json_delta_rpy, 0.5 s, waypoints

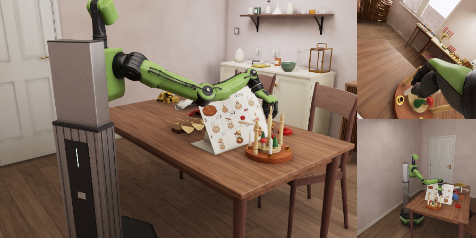R 450 -696 166, -3 -4 -100, -24 -97 5, 5, tips 15 36 124, 24 54 125, 7 58 125, -10 43 56. Base. Camera -1212 -1057 672, 85 44 -30, 46 -89 -2

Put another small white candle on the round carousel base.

{"arm": {"position": {"x": -8.6, "y": 4.3, "z": -41.6}, "rotation": {"roll": 0.3, "pitch": 0.2, "yaw": -2.8}, "grip": 0.00, "thumb": {"thumb_x": 0.9, "thumb_y": 10.0, "thumb_z": -3.0}, "index": {"index_x": -1.0, "index_y": -3.7, "index_z": -0.8}, "middle": {"middle_x": -0.4, "middle_y": -6.9, "middle_z": -3.0}, "ring": {"ring_x": 0.0, "ring_y": 0.1, "ring_z": 0.0}}, "base": {"forward": -0.2, "left": 0.0, "turn_left": 0.0}}
